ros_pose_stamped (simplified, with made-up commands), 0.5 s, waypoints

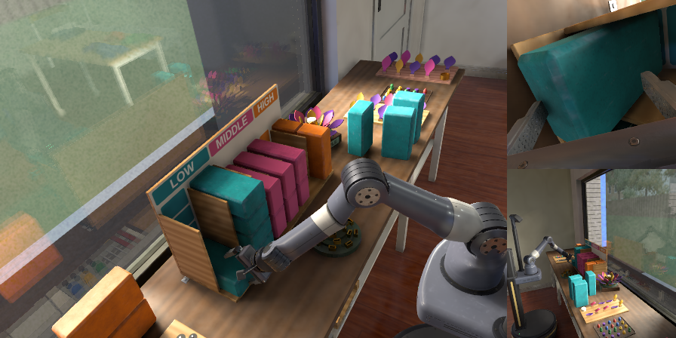R 689 288 88, 74 0 -68, 68 0 74, 110. Base. Camera 69 848 1094, 52 -61 -60, -82 -55 -16
pose: {position: {x: 0.6888, y: 0.2881, z: 0.0881}, orientation: {x: 0.646, y: 0.648, z: 0.283, w: 0.286}}
gripper: {position: 0.1097}
base: {forward: 0.0000, left: 0.0000, turn_left: 0.000}

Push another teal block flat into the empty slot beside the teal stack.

pose: {position: {x: 0.7105, y: 0.2881, z: 0.0861}, orientation: {x: 0.645, y: 0.646, z: 0.287, w: 0.290}}
base: {forward: -0.0003, left: 0.0003, turn_left: 0.000}
